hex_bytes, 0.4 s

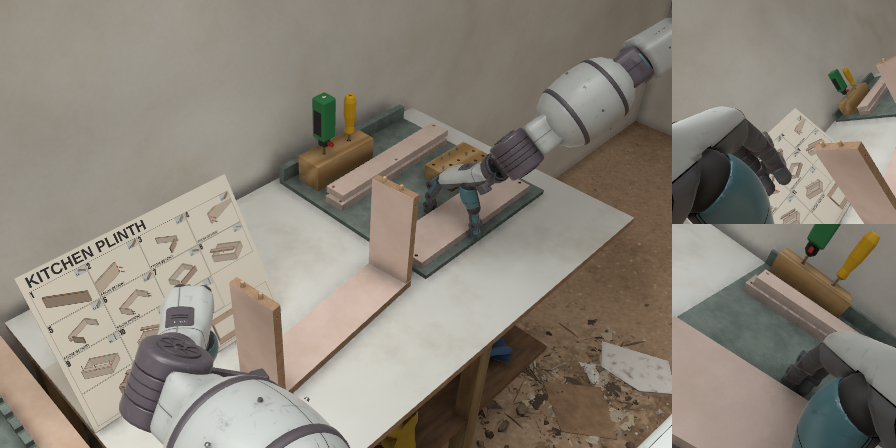R 271 1047 1301, -1 100 1, -70 -1 72, 110, tips 21 -6 154, 33 122 155, 9 128 154. L -188 778 682, -6 92 39, 15 39 -91, 50, tips 21 -23 153, 30 -94 154, 6 -93 155. Base. Camera 1078, 0 63 77, 100 0 0

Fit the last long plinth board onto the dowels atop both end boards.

80080080080080080027A8038097FC7FE7938028007B97FD80080080080080080093F800800800800800800800800800800800800
